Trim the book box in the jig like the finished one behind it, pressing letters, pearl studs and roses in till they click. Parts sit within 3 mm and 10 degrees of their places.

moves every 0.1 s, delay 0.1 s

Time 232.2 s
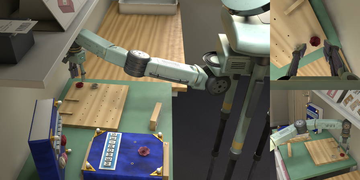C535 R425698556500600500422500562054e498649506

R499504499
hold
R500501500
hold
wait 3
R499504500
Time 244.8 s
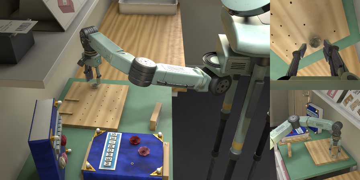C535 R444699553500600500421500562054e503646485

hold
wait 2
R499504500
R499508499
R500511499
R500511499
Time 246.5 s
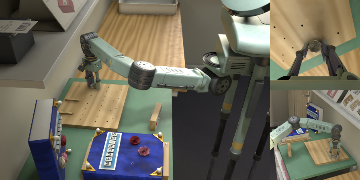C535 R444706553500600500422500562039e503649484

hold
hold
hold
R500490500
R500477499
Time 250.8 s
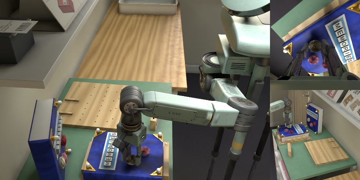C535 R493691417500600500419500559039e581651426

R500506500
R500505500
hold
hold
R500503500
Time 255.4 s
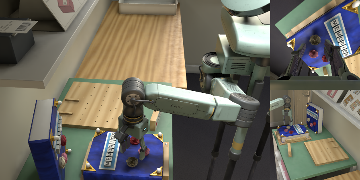C535 R496680420500600500419500559067e583644428

R519470520500500499540
R518472520500500500540
R516478516
R512483512e504499500
R507490508e499504498
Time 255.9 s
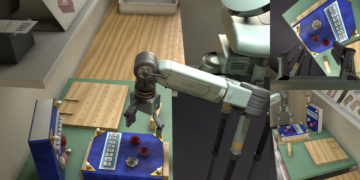C535 R505666430499600499419500559111e590639431

R504494505
R502497503
R501498501
hold
hold
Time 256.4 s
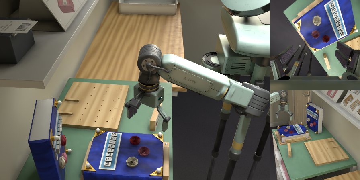C535 R507663432500600500419500559120e590639430

R500500500
hold
hold
hold
hold
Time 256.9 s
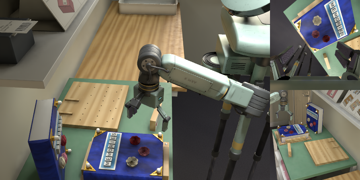C535 R507663432500600500419500559120e590639430

hold
hold
hold
hold
hold
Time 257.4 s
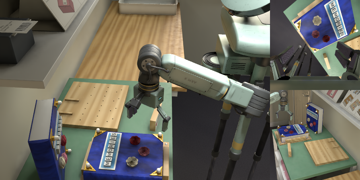C535 R507663431500600500419500559120e590639430

done
